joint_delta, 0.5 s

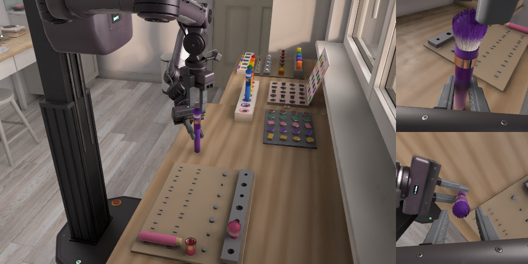R joints 97 18 -110 109 -71 0 121, 386 -30 185, 1 0 -100, 86 -51 1, 41. L joints 51 40 -123 103 34 -13 -128, 385 -27 71, 51 -75 -42, -83 -56 0, 20. Torso joints 794. Base. Camera 626 -1067 692, -19 85 -50, 98 22 0

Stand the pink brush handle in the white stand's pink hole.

R561597475579505525548496 L512610508557529490513480 B500500500
